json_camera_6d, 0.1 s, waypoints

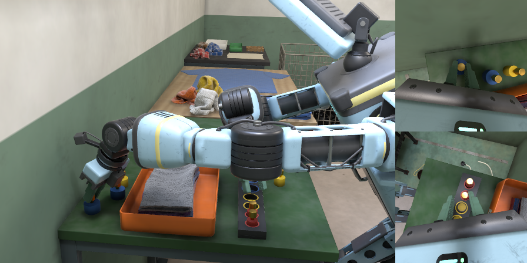R 136 132 947, 18 97 -15, -91 11 -39, 34. L -262 157 979, -47 73 50, 45 -29 84, 17. Base. Camera 530, 2 -94 -33
{"right": {"position": [0.136, 0.132, 0.947], "rotation": [0.365, -0.206, -0.908, -0.913, 0.113, -0.393], "gripper": 0.034}, "left": {"position": [-0.262, 0.157, 0.979], "rotation": [-0.758, -0.623, 0.195, 0.454, -0.289, 0.843], "gripper": 0.017}, "base": [0.000, 0.000, 0.000]}

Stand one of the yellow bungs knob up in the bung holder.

{"right": {"position": [0.162, 0.107, 0.994], "rotation": [0.358, -0.206, -0.911, -0.916, 0.110, -0.385], "gripper": 0.036}, "left": {"position": [-0.262, 0.157, 0.979], "rotation": [-0.758, -0.622, 0.195, 0.454, -0.287, 0.844], "gripper": 0.000}, "base": [0.000, 0.000, 0.000]}
